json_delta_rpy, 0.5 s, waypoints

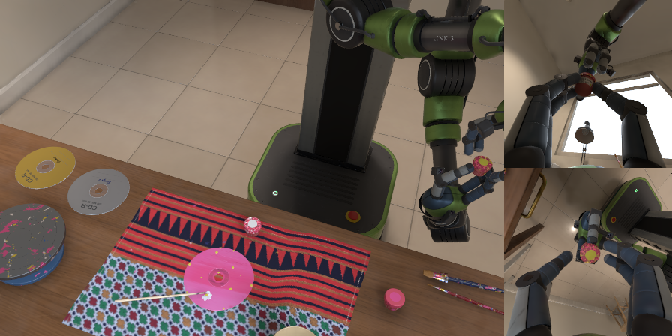R 442 329 126, -14 -14 -98, -72 -67 20, 45, tips 0 -32 145, 12 31 147, -12 31 147. L 436 321 92, 9 18 98, 42 -90 12, 16, tips 0 13 144, 12 -19 148, -12 -20 147. Camera 1110 140 702, -64 -24 -73, -36 93 1

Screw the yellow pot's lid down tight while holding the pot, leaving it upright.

{"right": {"position": {"x": -5.4, "y": 0.6, "z": -6.1}, "rotation": {"roll": 6.9, "pitch": -5.2, "yaw": -0.3}, "grip": 0.23, "thumb": {"thumb_x": 0.0, "thumb_y": 8.9, "thumb_z": 0.0}, "index": {"index_x": 0.0, "index_y": -8.7, "index_z": 0.0}, "middle": {"middle_x": 0.0, "middle_y": -8.7, "middle_z": 0.0}}, "left": {"grip": 0.01, "thumb": {"thumb_x": 0.0, "thumb_y": -12.2, "thumb_z": -5.2}, "index": {"index_x": 0.0, "index_y": 10.3, "index_z": -3.2}, "middle": {"middle_x": 0.0, "middle_y": 12.2, "middle_z": -3.9}}}
